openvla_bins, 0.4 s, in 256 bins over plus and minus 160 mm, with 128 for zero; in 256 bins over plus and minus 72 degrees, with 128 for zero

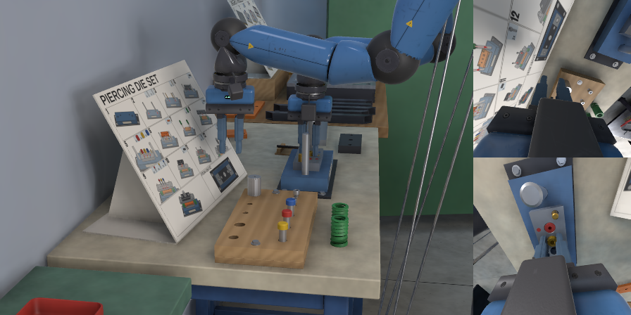R 164 -18 1634, 0 96 28, -98 -5 18, 19. L -12 -23 1467, 1 96 29, 100 1 -6, 22. Base. Camera 513, -1 -96 -28

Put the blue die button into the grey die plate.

128 128 128 128 128 128 78 128 128 128 128 128 128 59 128 128 128
